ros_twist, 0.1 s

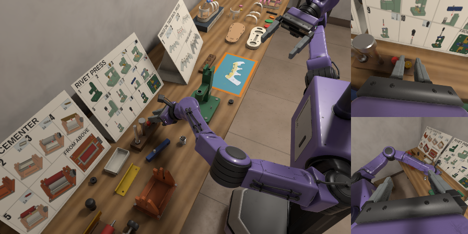R 290 -89 1206, 48 74 -46, 86 -51 6, 94. L 695 0 824, 78 -13 -61, -16 -99 1, 28. Base. Camera 386 665 1649, 20 -63 -75, -95 -31 0

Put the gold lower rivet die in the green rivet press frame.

right_twist: {linear: {x: 0.000, y: 0.000, z: 0.000}, angular: {x: 0.00, y: 0.00, z: 0.00}}
right_gripper: {position: 0.094}
left_twist: {linear: {x: 0.013, y: -0.003, z: -0.034}, angular: {x: 0.00, y: 0.00, z: 0.00}}
left_gripper: {position: 0.028}
cmd_vel: {linear: {x: 0.000, y: 0.000}, angular: {z: 0.00}}
